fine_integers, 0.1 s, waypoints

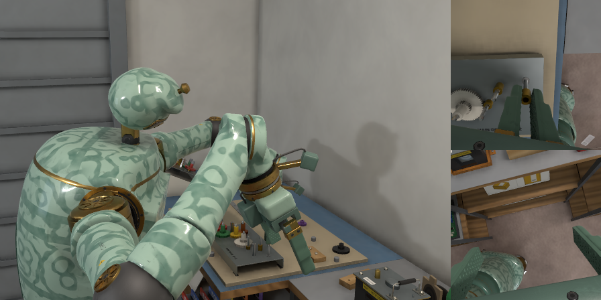R 399 -293 316, 39 14 -91, 34 -94 0, 110. L 417 257 98, 0 0 -100, 9 -100 0, 12. Base. Camera 292 -1085 680, 0 97 -24, 100 0 0
39893,-29291,31569,-29589,-5198,-6370,11000,41719,25660,9795,31381,1452,28,1174,0,0,0

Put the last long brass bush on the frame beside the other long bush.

39936,-29250,31554,-29596,-5199,-6368,11000,41761,25696,9018,31367,1448,97,45,-7,26,2
